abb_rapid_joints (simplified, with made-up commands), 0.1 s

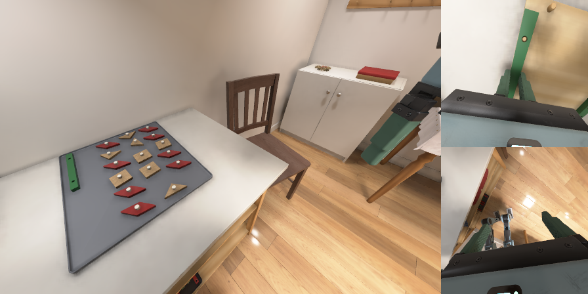R joints 152 58 -77 117 -58 114 -113, 385 -277 276, 0 0 -100, 0 -100 0, 110. L joints 126 98 -93 95 -90 88 44, 369 635 31, 1 0 -100, -74 67 -1, 19. Torso joints 294. Base. Head 0 41. Camera 232 1 422, 75 1 -66, 1 -100 0
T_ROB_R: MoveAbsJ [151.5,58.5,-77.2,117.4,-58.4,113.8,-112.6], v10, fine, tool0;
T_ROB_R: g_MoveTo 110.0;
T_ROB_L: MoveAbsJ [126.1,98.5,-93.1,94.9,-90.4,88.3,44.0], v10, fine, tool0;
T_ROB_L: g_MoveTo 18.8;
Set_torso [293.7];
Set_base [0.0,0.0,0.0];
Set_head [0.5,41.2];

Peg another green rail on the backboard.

T_ROB_L: MoveAbsJ [125.8,98.4,-93.3,94.9,-90.4,87.9,44.0], v20, fine, tool0;
T_ROB_L: g_MoveTo 0.0;
Set_base [0.0,-0.1,0.0];
